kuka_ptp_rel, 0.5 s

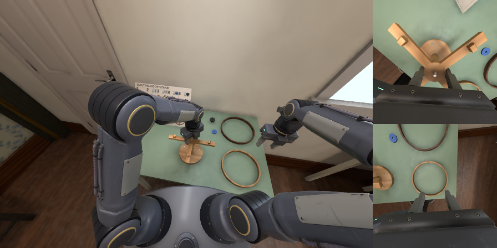R joints -13 -5 -32 115 -24 63 3, 313 -371 260, 0 0 -100, -21 -98 0, 51. L joints -50 45 -19 98 -4 50 70, 403 -40 168, 0 0 -100, 53 -85 0, 52. Torso joints 556. Base. Camera 48 -4 763, 62 -1 -79, -2 -100 0

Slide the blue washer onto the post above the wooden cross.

L: PTP_REL {A1 0.14, A2 0.46, A3 0.06, A4 0.28, A5 0.06, A6 -0.75, A7 -0.01}
L: GRIP(67.1)
